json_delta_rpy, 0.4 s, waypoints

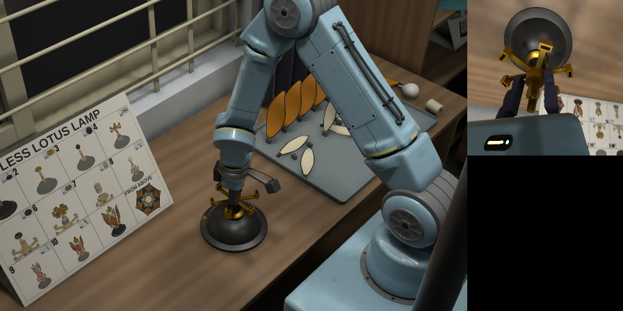R 452 59 115, 0 0 -100, -47 88 0, 35. Base. Camera -205 781 1139, 50 -54 -67, -73 -69 2

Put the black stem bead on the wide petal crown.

{"arm": {"position": {"x": -0.4, "y": -1.7, "z": 61.6}, "grip": 0.49}}
